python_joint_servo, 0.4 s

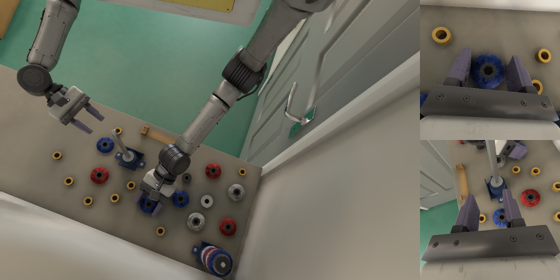R joints -41 9 13 115 81 -68 85, 189 -214 150, 38 80 -47, 90 -43 0, 39. L joints -8 -4 -31 73 146 13 30, 385 -38 23, 75 -38 -55, -45 -89 1, 57. Torso joints 562. Base. Camera 459 55 841, -36 9 -93, -9 99 13
right.servo_j([-0.719, 0.159, 0.226, 2.002, 1.409, -1.191, 1.482])
right.gripper.move(0.039)
left.servo_j([-0.136, -0.070, -0.544, 1.269, 2.550, 0.225, 0.516])
left.gripper.move(0.057)
torso.move(0.562)
base.move(0.000, 0.000, 0.000)

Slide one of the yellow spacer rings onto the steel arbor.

right.servo_j([-0.710, 0.163, 0.227, 1.989, 1.414, -1.193, 1.477])
right.gripper.move(0.036)
left.servo_j([-0.136, -0.064, -0.552, 1.281, 2.557, 0.236, 0.516])
left.gripper.move(0.052)
